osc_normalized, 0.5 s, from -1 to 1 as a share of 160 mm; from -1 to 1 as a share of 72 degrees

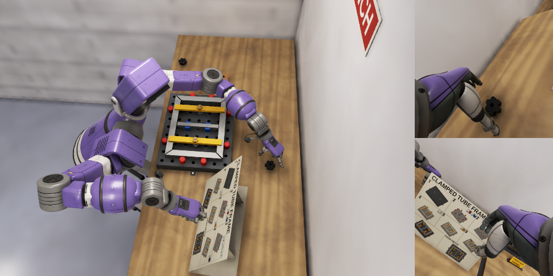R 350 -379 326, 0 0 -100, 100 0 0, 40, tips 15 19 124, 24 75 126, 7 75 126, -10 41 66. L 660 27 72, 0 0 -100, -87 50 0, 71, tips 15 12 123, 16 -104 124, 6 -43 74, -10 -40 66. Base. Camera 486 -875 1529, -7 56 -82, 100 9 -2

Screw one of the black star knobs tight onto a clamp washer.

[0.000, 0.000, 0.000, 0.000, 0.000, 0.000, 0.16, 0.000, 0.000, 0.000, 0.000, 0.000, 0.000, 0.000, 0.000, 0.000, 0.000, 0.000, 0.000, 0.000, 0.002, -0.092, 0.000, 0.000, 0.000, 0.03, 0.000, -0.116, 0.012, -0.001, 0.096, 0.013, 0.000, 0.000, 0.000, 0.000, 0.000, 0.000, 0.000, 0.000, 0.000]
